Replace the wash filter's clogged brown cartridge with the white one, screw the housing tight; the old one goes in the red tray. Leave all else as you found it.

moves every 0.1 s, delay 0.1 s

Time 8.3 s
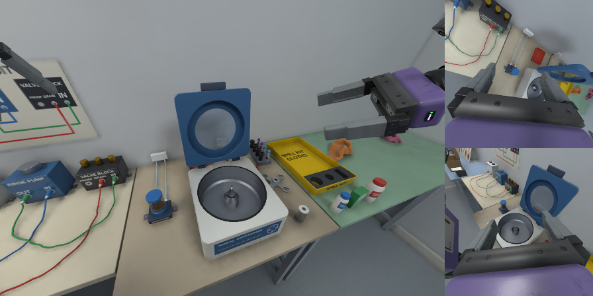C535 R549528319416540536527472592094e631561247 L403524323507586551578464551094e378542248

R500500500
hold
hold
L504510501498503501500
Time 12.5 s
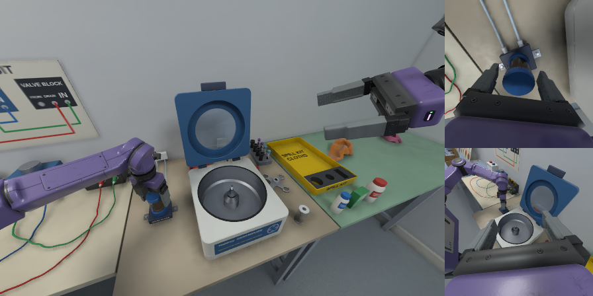C535 R549528319416540536527472592094e631561247 L439618334500600500597500475081e382563273

L500500500500500500460
L500500500500500500490
L500500500500500500490
L500500500500500500490
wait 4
L500500500500485500500
L500500500500468500500
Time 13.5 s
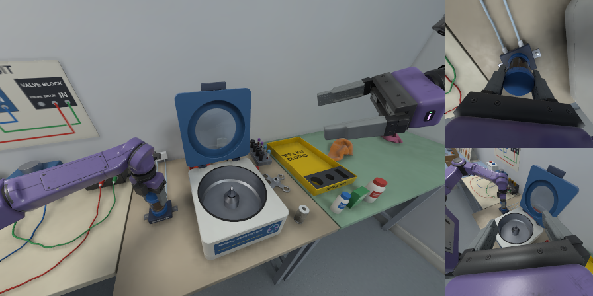C535 R549528319416540536527472592094e631561247 L439618334500600500597500475054e382563273

L500500500500449500500
L500500500500438500500
L500500500500433500500
L501500500500431500500e499510502
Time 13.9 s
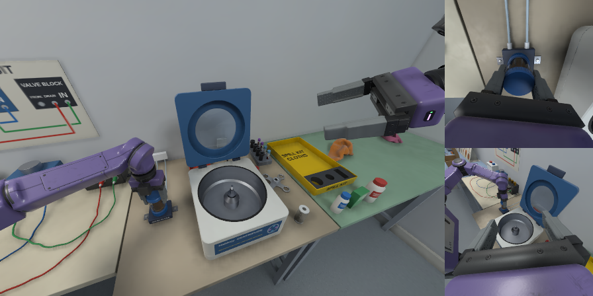C535 R549528319416540536527472592094e631561247 L439618334500600500598500519054e382564273

L501499500500431500500
L501499500500431500500
L501499500500431500500
L501499500500430500500
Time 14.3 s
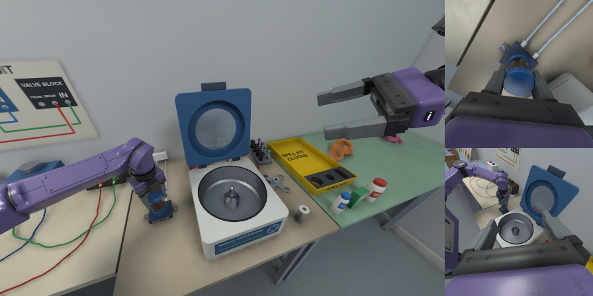C535 R549528319416541536527472592094e631561247 L439618334500600500556500583054e381567274

R501500500 L501499500500430500500
L501499500500430500500
L501499501500431500500
L501499501500432500500
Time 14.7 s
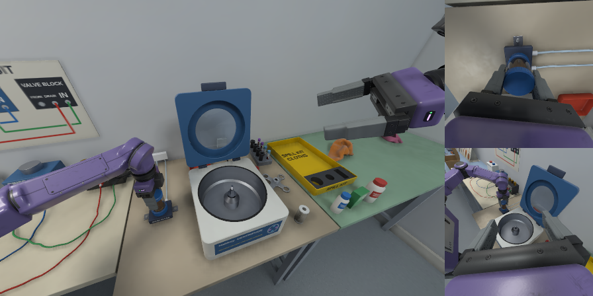C535 R549528319416541536527472592094e631561247 L439618334500600500480500598054e381569274

L501499501500437500500
L501500501500446500500
L501500501500464500500
L501500501500481500500
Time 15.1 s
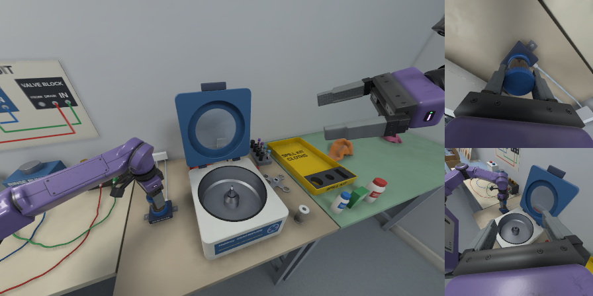C535 R549528319416541536527472592094e631561247 L439618334500600500420500560054e381571275

hold
hold
hold
hold
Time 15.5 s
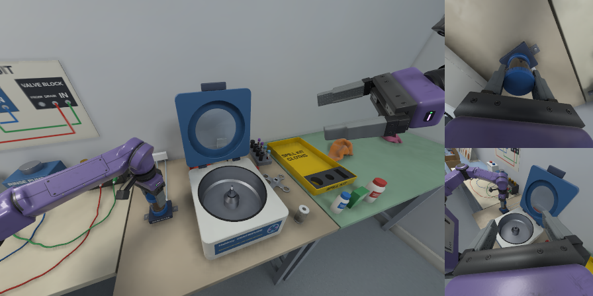C535 R549528319416540536527472592094e631561247 L439618334500600500411500546054e381571275

L501500501500511500511
L501500501500523500500e500500500
L501500501500542500500
L500500500500557500500
L500499499500567500500
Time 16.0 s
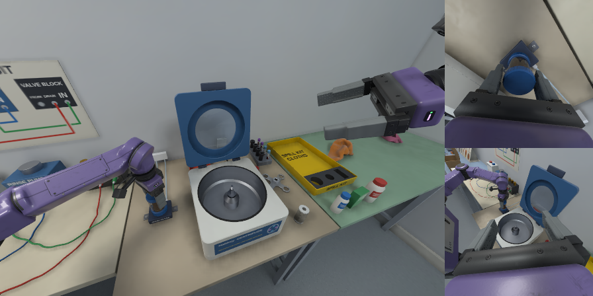C535 R549528319416540536527472592094e631561247 L439618334500600500422500563065e381571274

L500499499500571500500
L500500499500572500500
L500500500500572500500
L500500500500572500500
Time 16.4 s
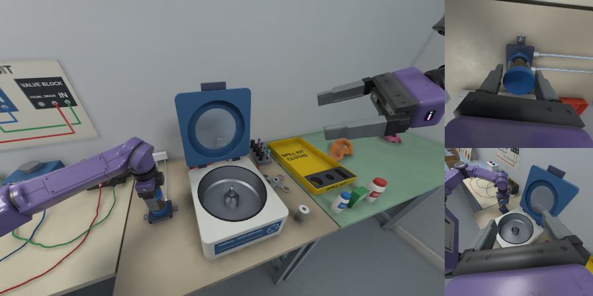C535 R549528319416540536527472592094e631561247 L440618334500600500489500599065e381568274

L500500500500572500500e500495499
L500499500500572500500
L500500500500572500500
L500500500500572500500
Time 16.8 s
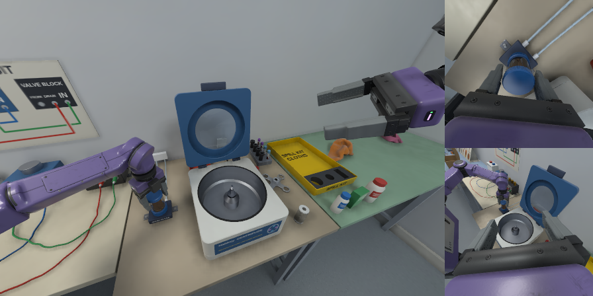C535 R549528319416540536527472592094e631561247 L440618334500600500565500576065e381566274

L500500500500572499500
L500500500500572499500
L500500500500572500500
L500500500500572500500
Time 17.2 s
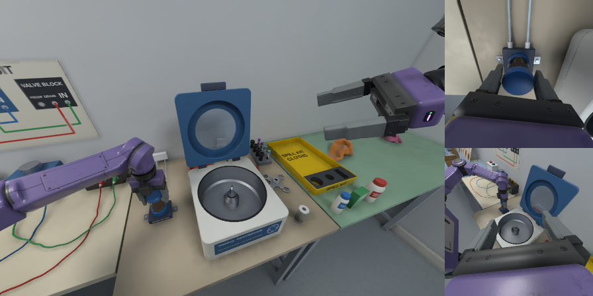C535 R549528319416540536527472592094e631561247 L439618334500600500600500505065e382564273

L500500500500572500500e500497499
L500500500500572500500
L500499500500572500500
L500499500500572500500
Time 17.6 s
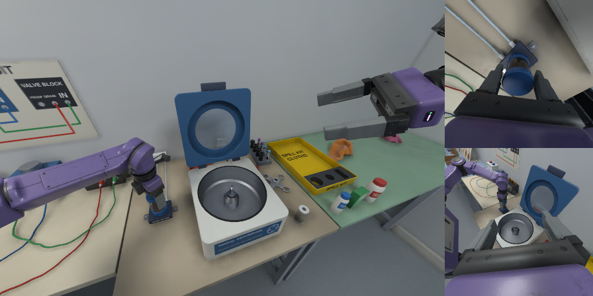C535 R549528319416540536527472592094e631561247 L439618334500600500572500431065e382562273

L500500499500572500500
L500500499500572499500
L500500500500572499500
L499500500500572500500
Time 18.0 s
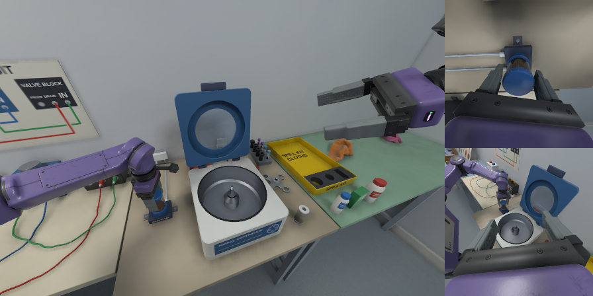C535 R549528319416540536527472592094e631561247 L440618334500600500499500400065e382560273

L499500500500572500500
L500500500500572500500e501497500
L500499500500571500500
L500500500500565500500
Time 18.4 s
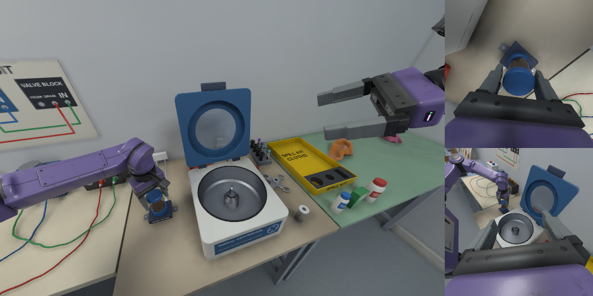C535 R549528319416540536527472592094e631561247 L439618334500600500426500432065e383558272

L500500500500555500500
L500500500500531500500
L500500500500505500460
L500499500500476500460
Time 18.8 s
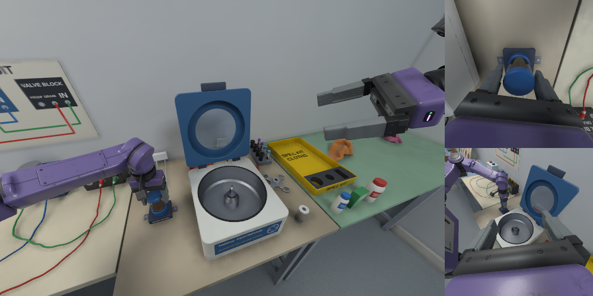C535 R549528319416540536527472592094e631561247 L439618334500600500400500490065e383557272

L501500500500455500460
L501499500500440500490
L500499500500432500490
L500499500500428500490e498508501
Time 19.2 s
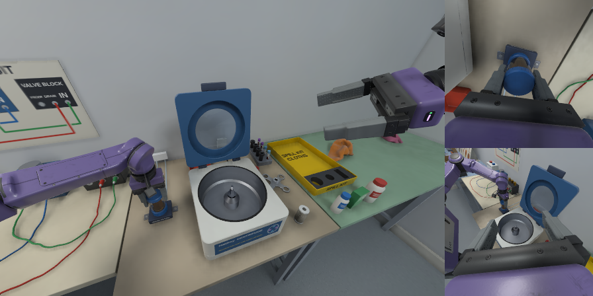C535 R549528319416541536527472592094e631561247 L440618334500600500411500454055e383557272

L500499500500427500500
L500499500500427500500
L500499500500427500500
L500499500500426500500
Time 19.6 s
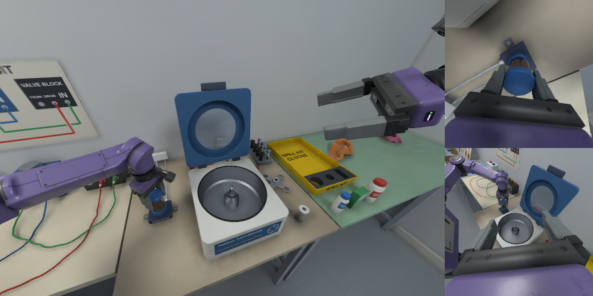C535 R549528319416541536527472592094e631561247 L439618334500600500472500404055e382559272

L501499500500426500500
L501499500500426500500
L501499500500427500500
L501499500500427500500e498509501
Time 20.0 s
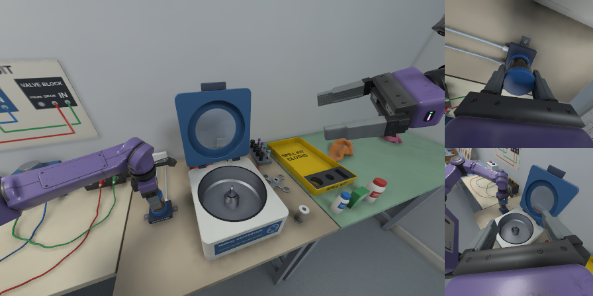C535 R549528319416541536527472592094e631561247 L439618334500600500553500415055e382561273

L501499500500427500500
L501499499500426500500
L501499499500426500500
L501499499500426500500
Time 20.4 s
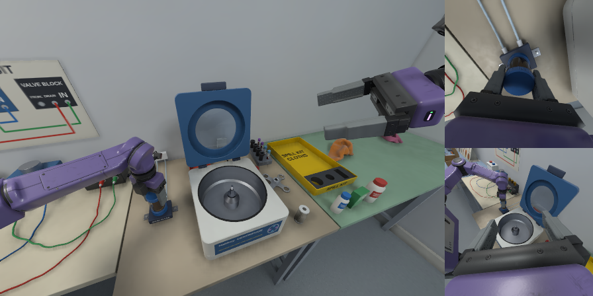C535 R549528319416541536527472592094e631561247 L439618334500600500598500481055e382563273

L501499499500427500500
L501499500500427500500
L501499500500427500500
L501499500500426500500
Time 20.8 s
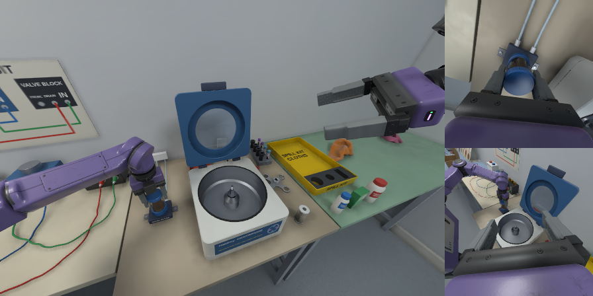C535 R549528319416541536527472592094e631561247 L439618334500600500580500560055e382565273

L501499500500426500500
L501499500500426500500e499512502
L501499500500427500500
L501499500500427500500
